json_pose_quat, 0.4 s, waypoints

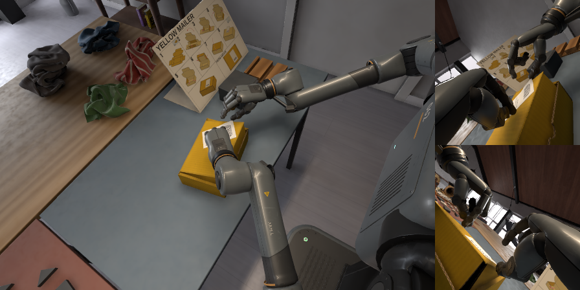R 556 -131 134, 47 53 -70, 46 53 71, 18, tips 16 22 124, 26 70 125, 6 44 75, -13 40 67. L 522 -26 128, 37 -29 -88, -68 57 -47, 0, tips 12 -46 118, 23 -39 119, 6 -43 70, -13 -41 61. Base. Camera 230 311 794, 37 -41 -83, -83 -55 -10
{"right": {"position": [0.556, -0.131, 0.134], "rotation": [0.137, 0.322, 0.865, 0.360], "gripper": 0.018, "thumb": [0.016, 0.022, 0.124], "index": [0.026, 0.070, 0.125], "middle": [0.006, 0.044, 0.075], "ring": [-0.013, 0.040, 0.067]}, "left": {"position": [0.522, -0.026, 0.128], "rotation": [0.107, -0.413, 0.878, -0.217], "gripper": 0.000, "thumb": [0.012, -0.046, 0.118], "index": [0.023, -0.039, 0.119], "middle": [0.006, -0.043, 0.070], "ring": [-0.013, -0.041, 0.061]}, "base": [0.000, 0.000, 0.000]}

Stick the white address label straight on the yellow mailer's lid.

{"right": {"position": [0.556, -0.126, 0.139], "rotation": [0.121, 0.287, 0.878, 0.363], "thumb": [0.017, 0.023, 0.124], "index": [0.025, 0.071, 0.125]}, "left": {"thumb": [0.014, -0.036, 0.122], "index": [0.024, -0.049, 0.124], "middle": [0.006, -0.045, 0.067], "ring": [-0.013, -0.042, 0.059]}}
